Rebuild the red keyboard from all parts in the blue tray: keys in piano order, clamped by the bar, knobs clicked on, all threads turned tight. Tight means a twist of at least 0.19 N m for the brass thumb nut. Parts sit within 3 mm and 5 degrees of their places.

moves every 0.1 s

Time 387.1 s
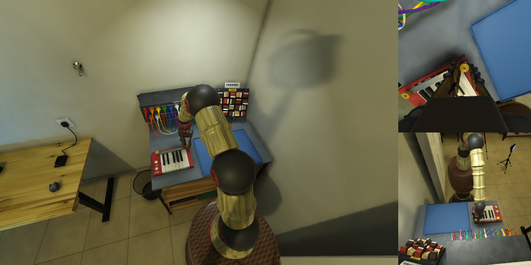C549 R482721409500600500599500483023e507572344

R501499499500510500500
R501499499500508500500
R501498500500506500500
R501498500500504500500
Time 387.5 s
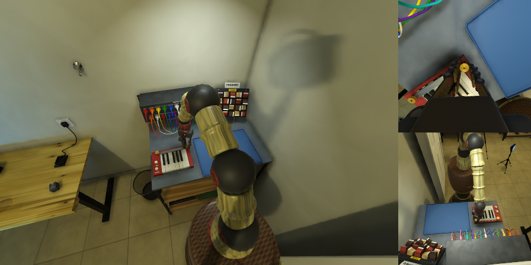C549 R482721409500600500596500471023e507572344

R501498500501504500500
R501498500501504500500
R501498500500504500500
R501498500500504500500
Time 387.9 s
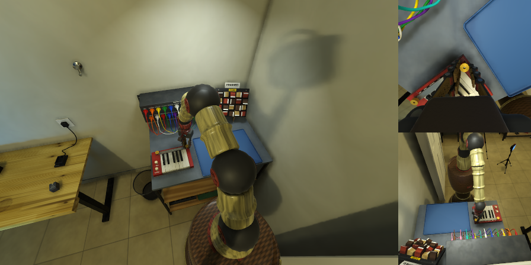C549 R482721409499600500594501467023e507572344

R501498500500504500500
R501498500501504500500
R501498500500504500500
R501498500500504500500
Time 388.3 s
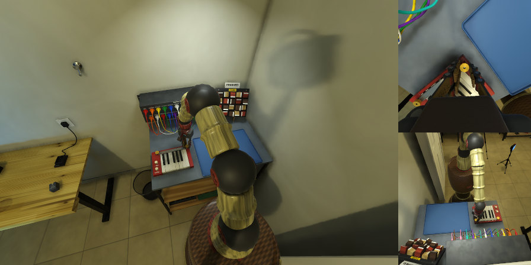C549 R482721409499600500593501462023e507572344

R501498500500504500500
R501498500501506500500
R501498500501509500500
R501498500500511500500
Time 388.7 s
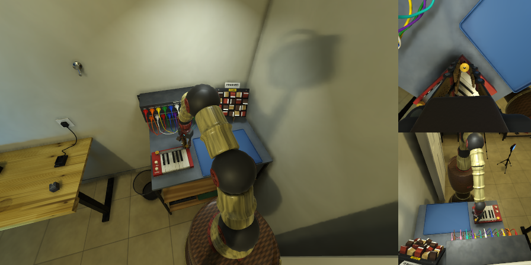C549 R482721409499600500589501455023e507572344

R502498500500511500500
R502498500500511500500
R502498500500510499500
R501498499500497500500
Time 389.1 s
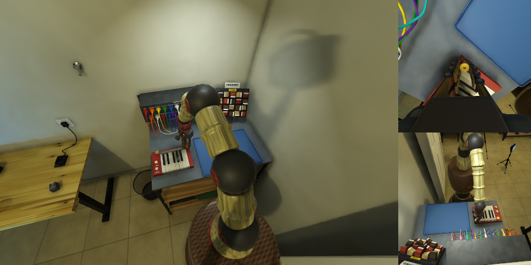C549 R482721409499600500583501444023e507572344

hold
hold
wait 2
R501498499500499500510
R501498499500499500507
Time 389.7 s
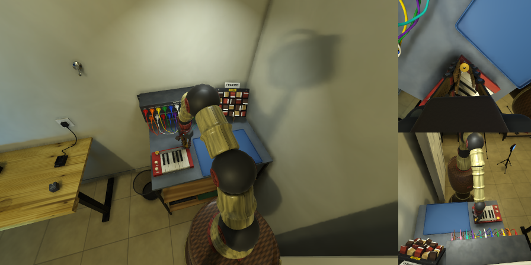C549 R482721408499600500585501448023e507572344

hold
hold
hold
hold
